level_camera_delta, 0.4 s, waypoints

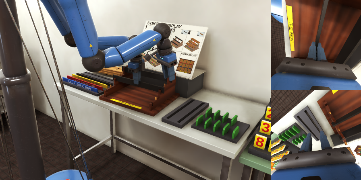R 162 424 1172, 21 97 12, -51 0 86, 30. L 11 521 1361, 5 100 7, 56 -9 82, 7. Base. Camera 636, 0 39 92, 100 0 0

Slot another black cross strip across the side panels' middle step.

R500500499 L499505501499500500493 B500500500
